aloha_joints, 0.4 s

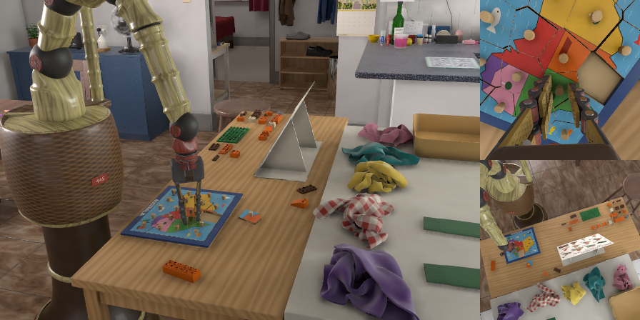R joints -7 28 44 87 0 21 -134, 549 68 32, 0 0 -100, 62 79 0, 24. Torso joints 307. Base. Camera 1470 -808 725, -59 71 -38, 78 63 -3
[-0.129, 0.493, 0.768, 1.513, 0.001, 0.364, -2.345, 0.18, 0.307, 0.000, 0.000, 0.000]

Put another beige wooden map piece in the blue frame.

[-0.130, 0.466, 0.761, 1.531, -0.001, 0.380, -2.338, 0.19, 0.307, 0.000, 0.000, 0.000]
